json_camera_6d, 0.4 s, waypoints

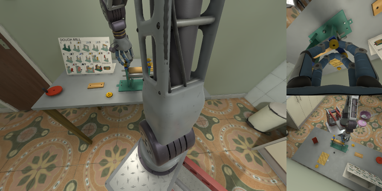R -99 -202 582, 8 56 82, -89 -33 31, 18, tips 18 -18 146, 18 17 146, -18 6 145, -18 -3 146. Base. Head -51 47. Camera 480, 0 -68 -73
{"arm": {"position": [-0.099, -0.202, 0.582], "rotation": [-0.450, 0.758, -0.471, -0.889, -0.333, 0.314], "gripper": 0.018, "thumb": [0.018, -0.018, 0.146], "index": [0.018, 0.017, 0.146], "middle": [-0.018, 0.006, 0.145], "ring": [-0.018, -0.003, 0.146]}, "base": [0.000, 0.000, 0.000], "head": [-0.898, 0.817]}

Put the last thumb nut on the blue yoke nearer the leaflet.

{"arm": {"position": [-0.089, -0.193, 0.574], "rotation": [-0.973, 0.230, 0.024, -0.154, -0.720, 0.677], "gripper": 0.004, "thumb": [0.019, 0.013, 0.129], "index": [0.019, -0.027, 0.117], "middle": [-0.018, -0.035, 0.113], "ring": [-0.018, 0.038, 0.111]}, "base": [0.000, 0.000, 0.001], "head": [-0.895, 0.817]}
